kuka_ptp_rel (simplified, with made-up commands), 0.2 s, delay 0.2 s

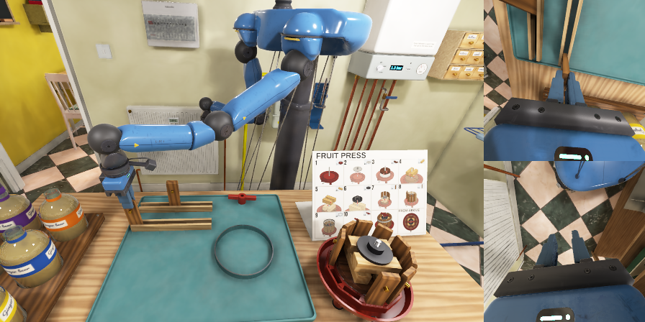R joints 14 -22 133 0 -111 -14, 284 -267 -8, 0 0 -100, 0 100 0, 30. L joints 11 58 45 4 -105 -30, 706 325 133, -3 -8 -100, 34 94 -8, 11. Torso joints 621. Base. Camera 625 925 617, -37 -76 -53, -91 41 5

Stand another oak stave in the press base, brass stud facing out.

R: PTP_REL {A1 0.02, A2 -0.24, A3 -0.59, A4 0.01, A5 0.84, A6 -0.01}
L: PTP_REL {A1 0.02, A2 -0.02, A3 -0.57, A4 -0.01, A5 0.60, A6 -0.07}
L: GRIP(0.0)
SET_torso({t1 13.6})
